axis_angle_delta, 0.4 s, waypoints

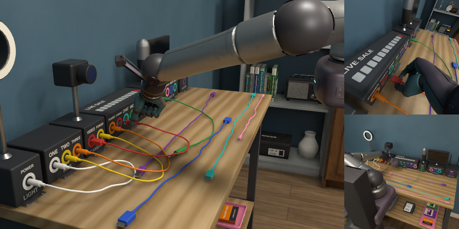R 627 121 849, 45 4 -89, 8 -100 0, 6, tips 18 32 125, 16 61 126, 6 44 66, -10 40 59, -22 41 53. Base. Camera 184 998 1196, 33 -89 -32, -94 -35 0

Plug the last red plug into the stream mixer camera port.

position: -0.2 0.1 0.2; rotation: 0.00 -0.08 -1.00 0.7; gripper: 0.0; thumb: 0.0 1.3 -0.4; index: 0.2 -1.2 -0.4; middle: 0.0 0.1 -0.4; ring: 0.0 0.2 -0.2; little: 0.0 0.1 -0.2
